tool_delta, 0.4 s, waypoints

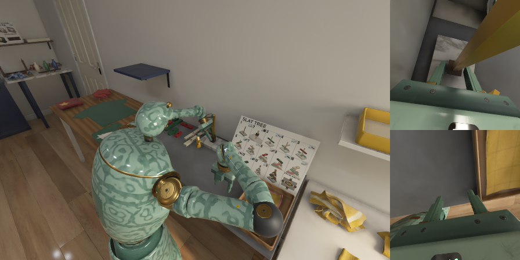R 124 687 564, 0 100 0, 75 0 -66, 59. L 116 732 1021, 46 79 -41, -65 -1 -76, 44. Base. Camera 789, -1 55 84, 100 1 0

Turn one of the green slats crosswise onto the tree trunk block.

R500499500500500500500 L494500487499500500499 B500500500
